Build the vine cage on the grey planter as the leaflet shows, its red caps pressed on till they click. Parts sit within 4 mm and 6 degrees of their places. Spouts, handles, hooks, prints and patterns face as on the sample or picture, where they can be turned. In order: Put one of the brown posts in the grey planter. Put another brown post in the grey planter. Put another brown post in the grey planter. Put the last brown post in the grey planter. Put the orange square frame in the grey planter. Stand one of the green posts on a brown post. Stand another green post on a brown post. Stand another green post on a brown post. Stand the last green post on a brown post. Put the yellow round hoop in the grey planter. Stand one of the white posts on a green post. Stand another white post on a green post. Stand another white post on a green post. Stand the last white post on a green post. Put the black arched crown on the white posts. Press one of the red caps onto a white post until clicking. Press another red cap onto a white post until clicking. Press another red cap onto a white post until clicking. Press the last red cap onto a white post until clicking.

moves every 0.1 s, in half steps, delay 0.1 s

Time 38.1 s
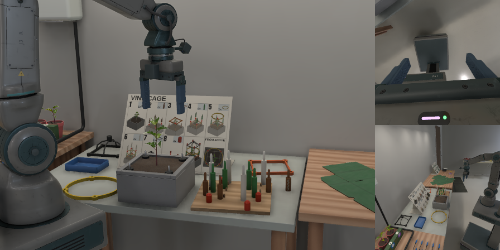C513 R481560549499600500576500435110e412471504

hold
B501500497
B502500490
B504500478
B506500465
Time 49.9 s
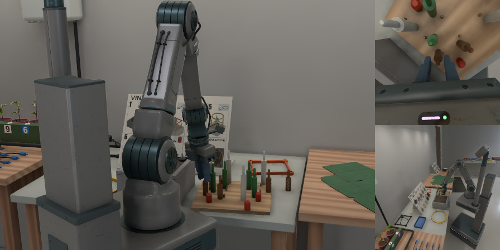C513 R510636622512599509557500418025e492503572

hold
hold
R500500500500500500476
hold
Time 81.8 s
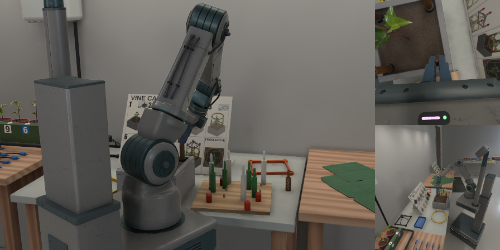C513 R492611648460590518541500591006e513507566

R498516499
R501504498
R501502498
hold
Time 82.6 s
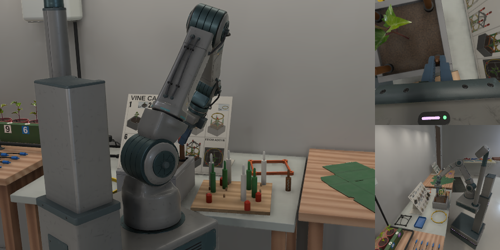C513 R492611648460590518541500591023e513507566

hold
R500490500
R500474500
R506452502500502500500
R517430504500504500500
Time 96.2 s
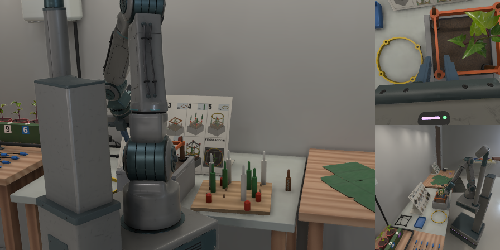C513 R451602633515587546595500469024e472492550

R503382499497502501500
R515378493492504502500
R532388488487504505500
R566416482484506506500
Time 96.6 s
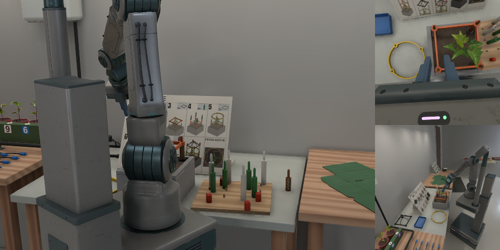C513 R453578632515589543594500467024e470489533

R598448477481506506500
R618486479481506506500
R625514484481506506500
R623538490481508506500
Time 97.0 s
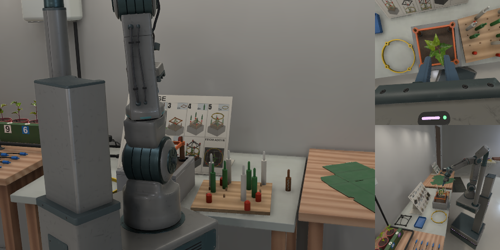C513 R472569628512594531593501463024e469489525

R618554494481508506500
R612568499481508506500
R604578501481508506500
R593588505483508508500
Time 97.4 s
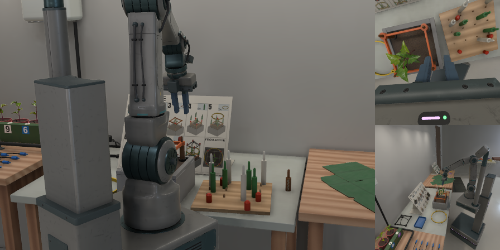C513 R496581627508598518591500458024e475489534

R585596507483508508500
R575604507483506508500
R562610508485506507500
R544610506488506507500e546538585
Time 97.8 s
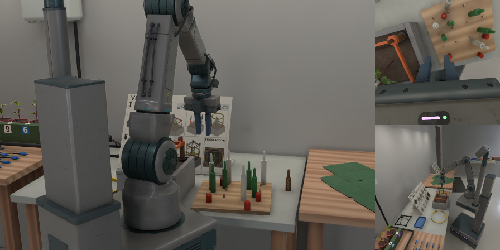C513 R512601628502600505589500454024e486493552

R530602506492504504500
R514576505
R506548502
R501520498
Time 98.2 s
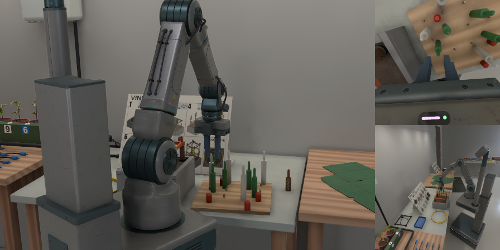C513 R518620629500600500588500452024e495501567

hold
hold
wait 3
R498502499
hold
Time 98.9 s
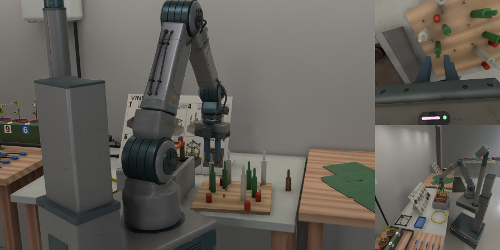C513 R518621629500600500588500452024e496502569

hold
hold
R500512500
R498524499
R498536499
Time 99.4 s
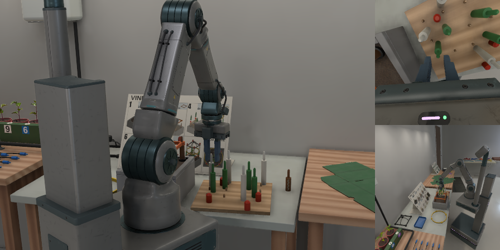C513 R517622629500600501588500452024e496502569

R500536500
R500534500
R499528502
R500518500
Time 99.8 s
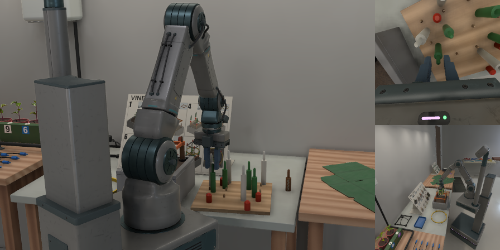C513 R517628628500600500588500452024e498505573

R500508500
R500502500
hold
R500500500500500500476
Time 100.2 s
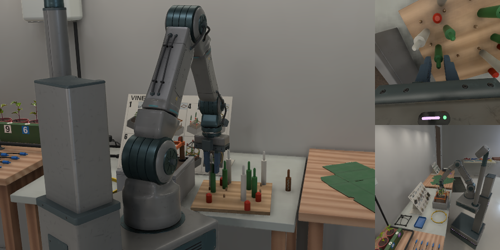C513 R517632628500600500588500452024e498506575

hold
hold
hold
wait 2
R500486500
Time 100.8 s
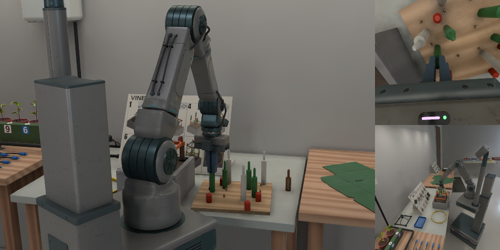C513 R517632629500600500588500452006e498506575

R499466497
R496436492
R488412482
R475398466498498499500
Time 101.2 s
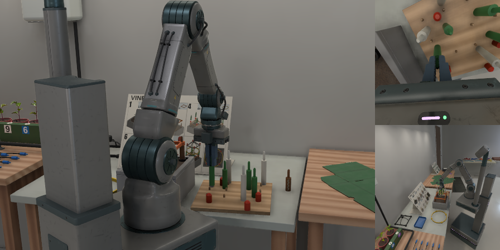C513 R517625628500600500588500452006e496503570

R458396447
R441404438
R429414434499498502500
R416426438499496502500
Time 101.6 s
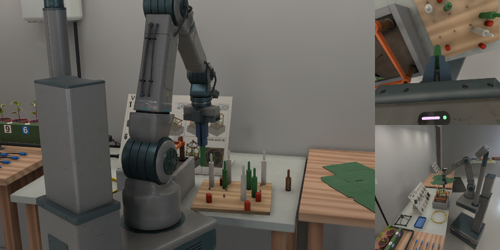C513 R507603617501600500588500453006e486493552

R405432445
R393440458
R384444474499498502500
R380452495499496502500
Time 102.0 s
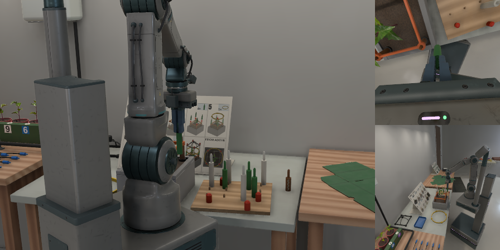C513 R487589608500600500589500454006e474489533

R379456517
R380464537500498500500
R386470553499498502500
R399478562
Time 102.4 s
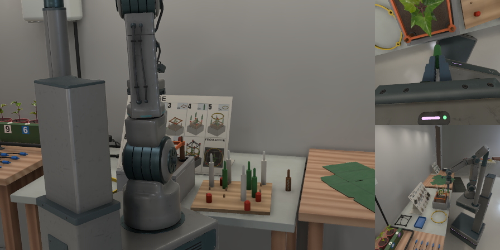C513 R464581612501600500590499456006e471489529

R416486566501498503500
R442496553502498501500
R466502535
R487504515
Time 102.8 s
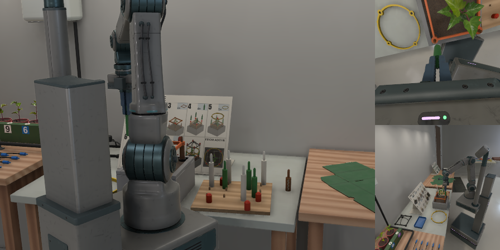C513 R449578624500600500590500457006e473490543

R497502505
hold
hold
R503512499
R503526499
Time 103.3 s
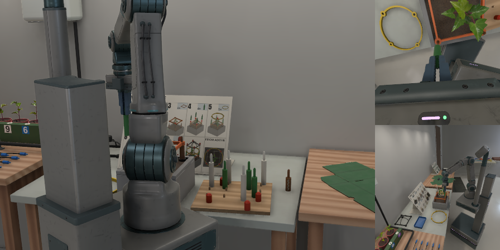C513 R448579625500600500590500457006e473491546

R503538499
R502540501
R502540501
R500538500
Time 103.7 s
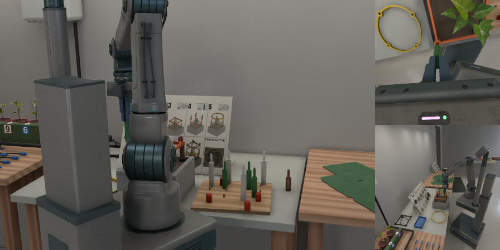C513 R448585625500600500590500457006e473491548

R500534500
R500532500
R500530500
R500522500
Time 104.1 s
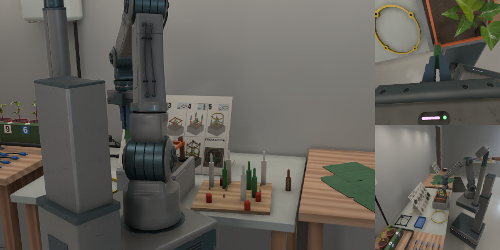C513 R448592625500600500590500457006e474492552

R500512500
R500502500
R500500500
hold
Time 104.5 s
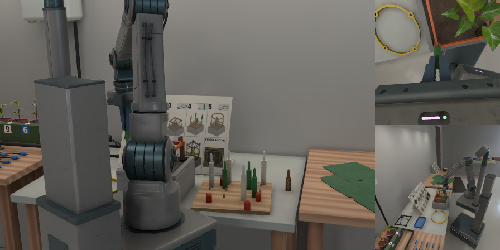C513 R448592625500600500590500457006e474492552

hold
R500500500500500500518
hold
hold
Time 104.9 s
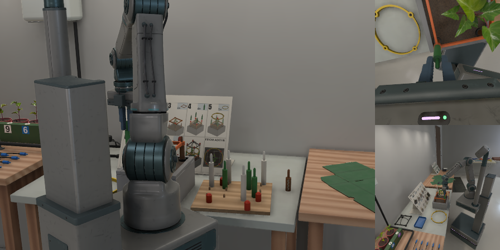C513 R448592625500600500590500457024e474492552

hold
R500492500
R500478500
R503454499
R507426497
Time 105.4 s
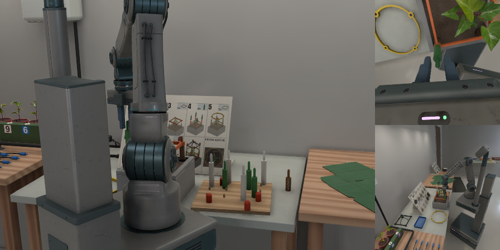C513 R448590625500600500590500457024e474492551

R529414496
R564422495
R597448496
R616476500
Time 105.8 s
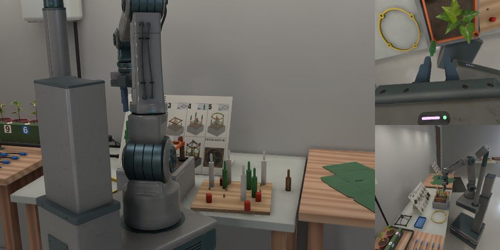C513 R454575625500600500590500457024e473490543

R624504502
R626524506498502499500
R623538511
R620550516
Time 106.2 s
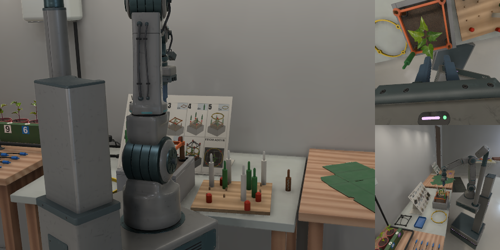C513 R478574625500600500590500457024e476490540

R613558519
R607566520
R602574524
R597582525
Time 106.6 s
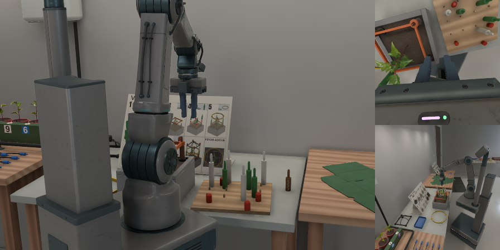C513 R499583628500600500590500456024e483492549

R590588525501502498500
R582594525
R569598523
R554598520
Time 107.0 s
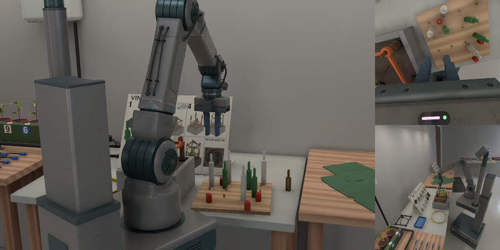C513 R518600632500600500590500456024e494498562

R533582515
R516558508
R505532503
hold
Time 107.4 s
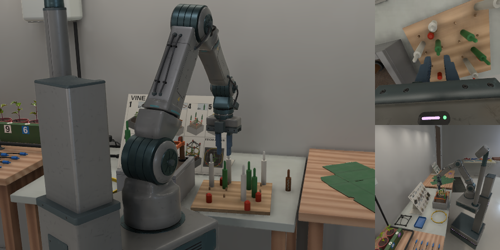C513 R528620636500600500590500456024e502506572

R498502499
hold
hold
R500512500
R498524499
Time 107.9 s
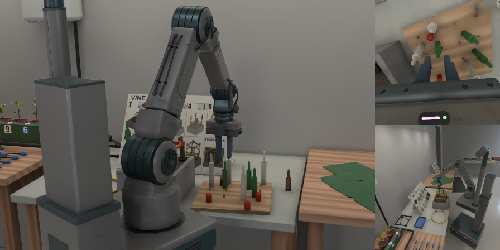C513 R528621636501600500590499456024e503506573

R498536499
R498536499
R500534500502500501500
R500528500
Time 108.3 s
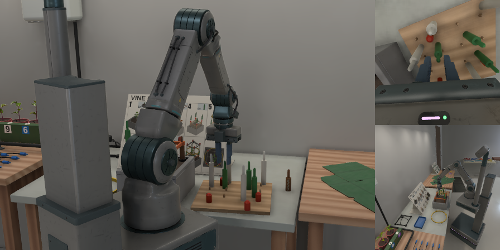C513 R528627636501600500590499456024e504509576

R500516500
R500508500
hold
hold
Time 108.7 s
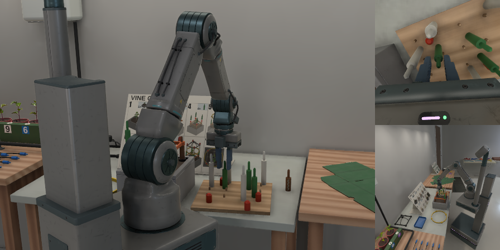C513 R528631636500600500590500456024e505510577

R500500500500500500476
hold
hold
hold
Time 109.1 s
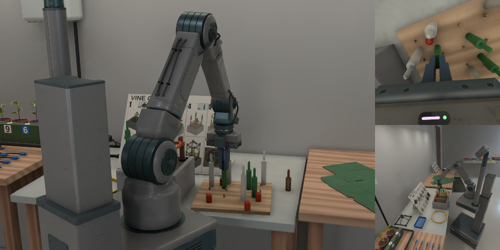C513 R528632636500600500590500456007e505510578

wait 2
R500484500
R500464500
R500434500
R500410500
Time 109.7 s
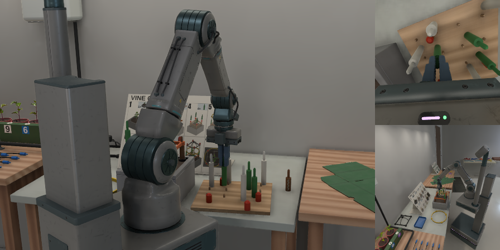C513 R528627636500600500590500456007e505509576

R496388502
R487378508499498502500
R465380522
R445392535498496499500
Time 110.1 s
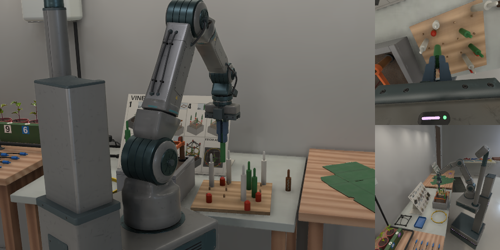C513 R526604637500600501590501456007e499502567

R424412545498496499500
R407428551500496500500
R394444549
R386454546500496500500
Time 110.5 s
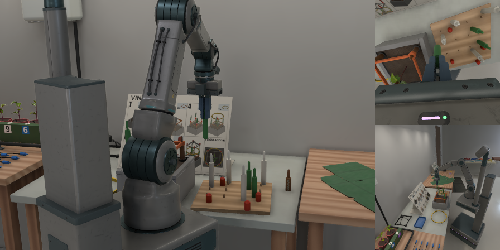C513 R510587647500600500591500458007e492499565

R381466542
R378474537500496500500
R375480531
R375482524502496501500
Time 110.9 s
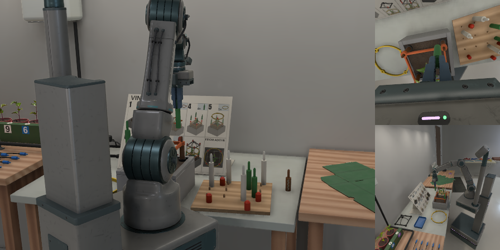C513 R486580655501600500592499461007e485500569

R382488516
R394494510
R420500504
R450504499499498502500
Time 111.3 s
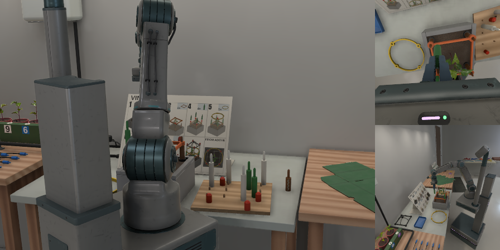C513 R465578658500600500592500462007e478501573

R478504500
hold
hold
hold
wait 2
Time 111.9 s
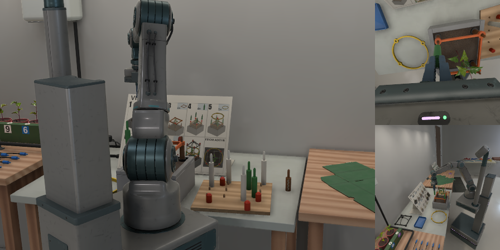C513 R458579659500600500593500463007e476502574

R503514499
R504526501
R504538501
R503540499
R501540498
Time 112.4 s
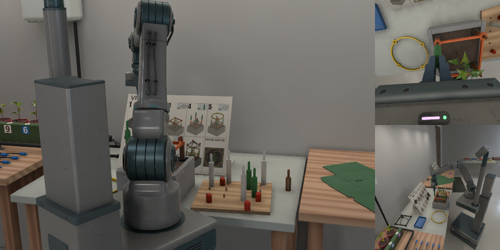C513 R459583659500600500593500463007e476502575

R500536500
R500534500
R501536498
R500536500
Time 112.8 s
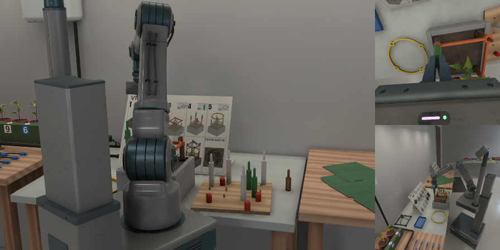C513 R459590659500600500593500463007e477503577

R500526500
R502514501
R502502501
R503500499
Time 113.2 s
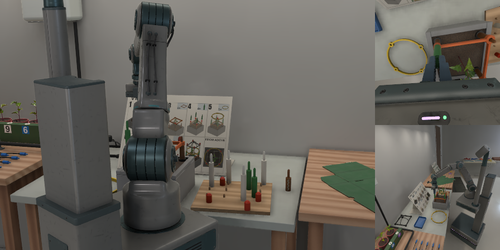C513 R459592658500600501593500463007e476504577

R501500498
hold
hold
R500500500500500500517
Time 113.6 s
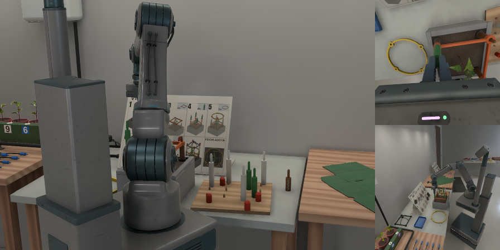C513 R459592659500600500593500463007e477504577

hold
hold
hold
R500496500
R501484498
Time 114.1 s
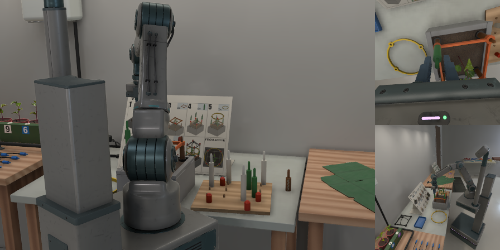C513 R459592659500600500593500463024e477504577

R501468498
R506444499
R516430501
R552442499500502500500
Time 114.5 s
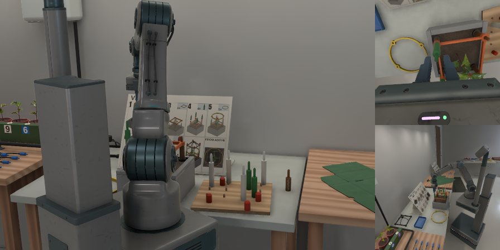C513 R460584659500600500593500463024e477503575

R587472497
R614506493
R622528489
R621542483
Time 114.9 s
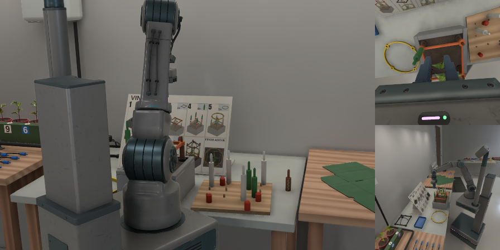C513 R477580657499600500592501462024e481501572

R620548477
R616554475499502497500
R613558473
R611560469500502500500
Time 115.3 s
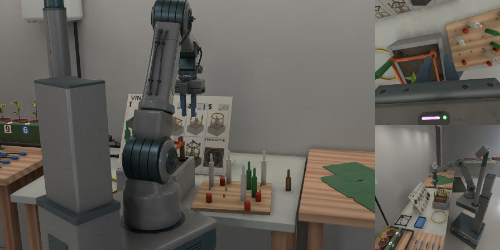C513 R501590653500600500592500461024e489501570

R609562465
R608562462
R604564462
R601566458501502498500
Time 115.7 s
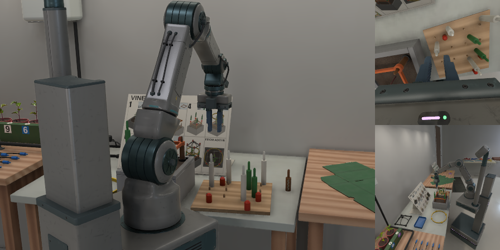C513 R523602645499600500592501461024e497503571

R599568454
R592566454
R579558459
R553546468
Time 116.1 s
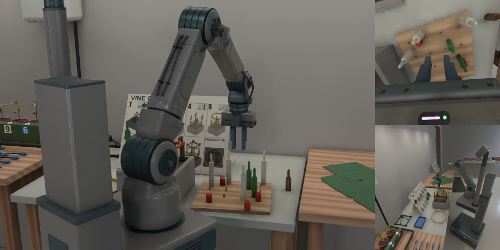C513 R543616636500600500592500460024e507507571

R532530478
R514514490
hold
hold
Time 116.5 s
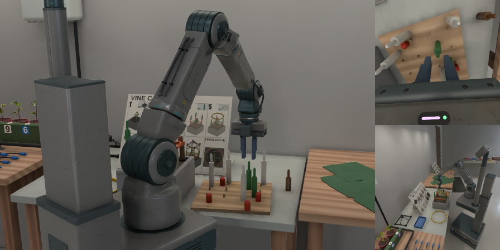C513 R548621632500600501592500460024e512510571

hold
R500512500
R499526502
R499536502
